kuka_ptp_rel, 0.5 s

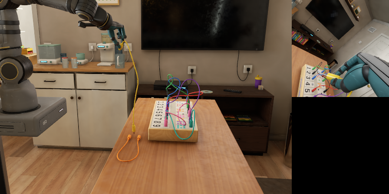R joints -7 -8 -13 112 61 58 -89, 452 108 385, 22 32 -92, 52 76 39, 2, tips 15 29 104, 15 49 105, 6 38 53. Torso joints 576. Base. Camera 664 -977 465, -10 96 -26, 99 10 0

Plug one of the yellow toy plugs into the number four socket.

PTP_REL {A1 -0.61, A2 0.79, A3 0.44, A4 -0.80, A5 0.40, A6 1.14, A7 -0.56}
GRIP(0.0)
